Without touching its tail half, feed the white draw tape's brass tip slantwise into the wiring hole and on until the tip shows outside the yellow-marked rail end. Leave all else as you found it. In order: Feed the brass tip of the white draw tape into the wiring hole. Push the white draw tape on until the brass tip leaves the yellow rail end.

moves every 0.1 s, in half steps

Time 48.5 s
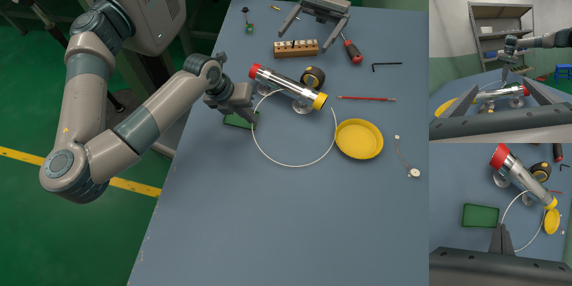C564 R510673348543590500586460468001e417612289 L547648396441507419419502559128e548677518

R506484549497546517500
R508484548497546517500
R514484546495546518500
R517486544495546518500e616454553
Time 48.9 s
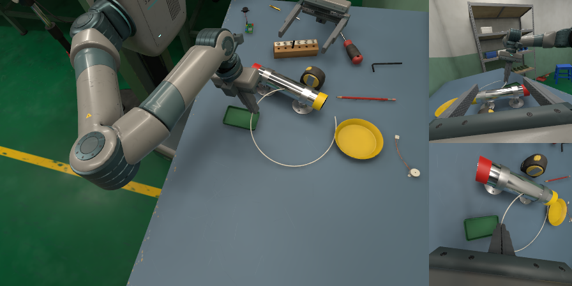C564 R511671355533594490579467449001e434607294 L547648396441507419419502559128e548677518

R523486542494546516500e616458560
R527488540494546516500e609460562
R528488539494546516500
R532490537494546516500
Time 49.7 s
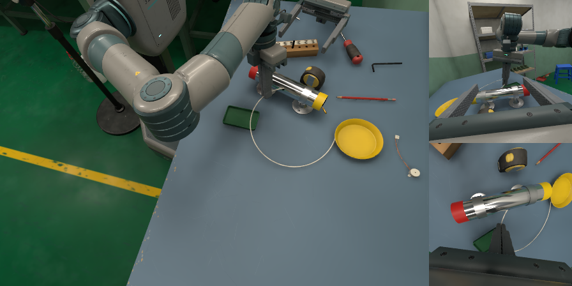C564 R521668366506596473551474418001e466597314 L547648396441507419419502559128e548677518

R527496518494530509500
R515496512496518505500
hold
hold
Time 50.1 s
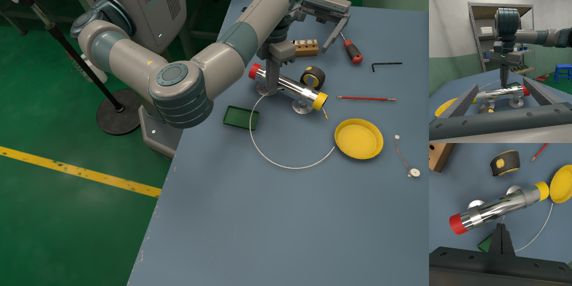C564 R524668367500596471543474414001e472596320 L547648396441507419419502559128e548677518

hold
hold
R497482502502500499535
R497462507
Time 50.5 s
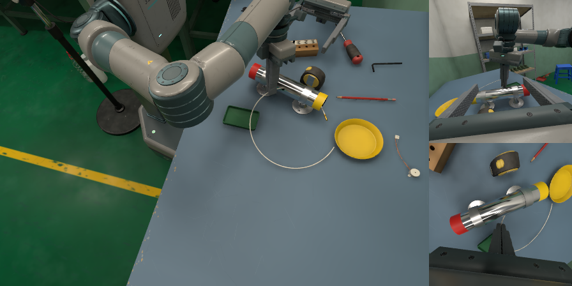C564 R524667368500596471543474413016e472596320 L547648396441507419419502559128e548677518

R496432512e494452513
R496408515500500500500e487418523
R494386516e484406530
R494372516e475392535
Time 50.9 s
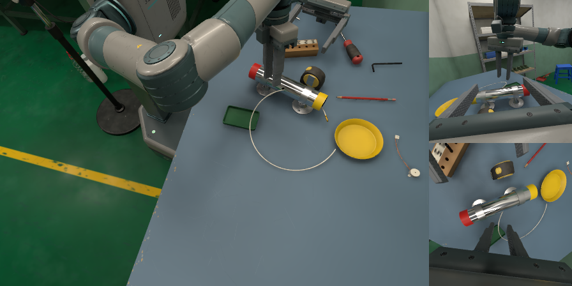C564 R524654370500596471543474413035e471586323 L547648396441507419419502559128e548677518

R494364516e470392539
R496368515e472402538
R495402511
hold
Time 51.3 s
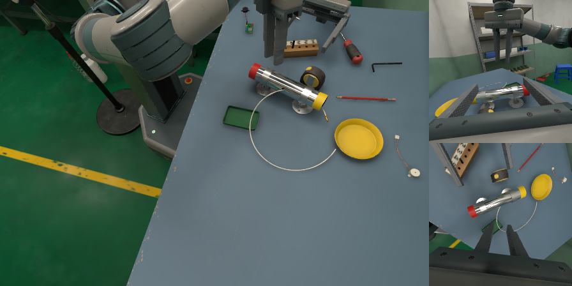C564 R524635372500596471543474413035e466571328 L547647396441507419419502559128e548677518

R497476502
R497492499
hold
hold
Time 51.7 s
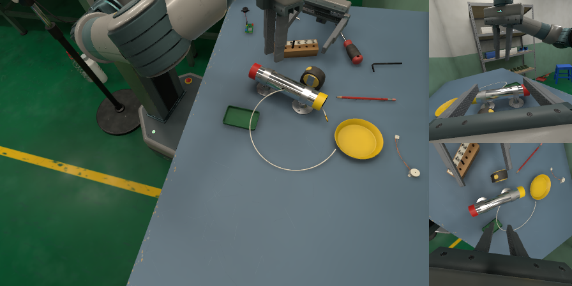C564 R524634372500596471543474413035e466569329 L547648396441507419419502559128e548677518

hold
hold
hold
R496498498
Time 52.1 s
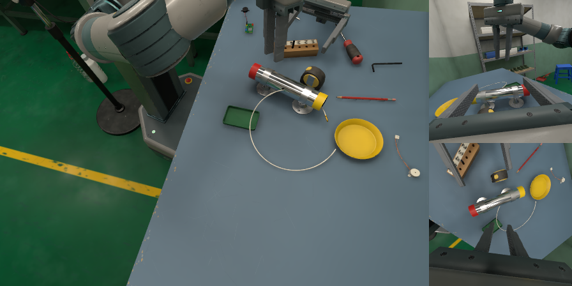C564 R523634372500596471543474413035e466569329 L547648396441507419419502559128e548677518

hold
hold
hold
hold
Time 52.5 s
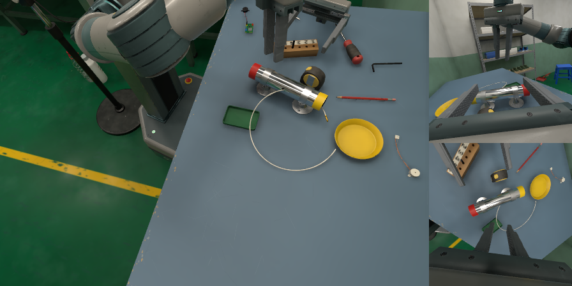C564 R523634372500596471543474413035e466569329 L547648396441507419419502559128e548677518

hold
hold
hold
hold
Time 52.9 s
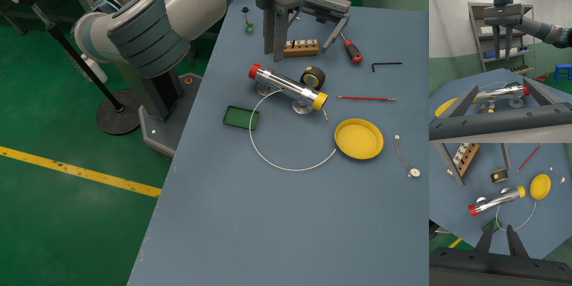C564 R523634372500596471543474413035e466569329 L547648396441507419419502559128e548677518

hold
hold
hold
hold
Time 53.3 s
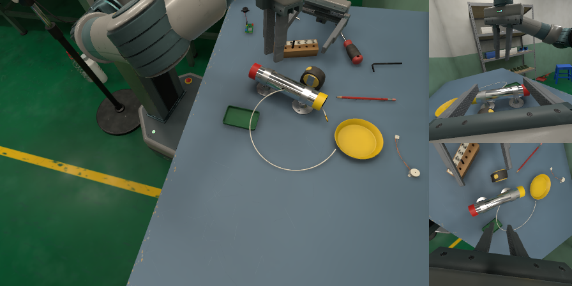C564 R523634372500596471543474413035e466569329 L547648396441507419419502559128e548677518

hold
hold
hold
hold
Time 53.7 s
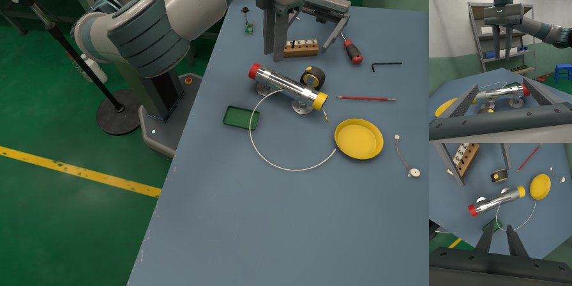C564 R523634372500596471543474413035e466569329 L547648396441507419419502559128e548677518

done
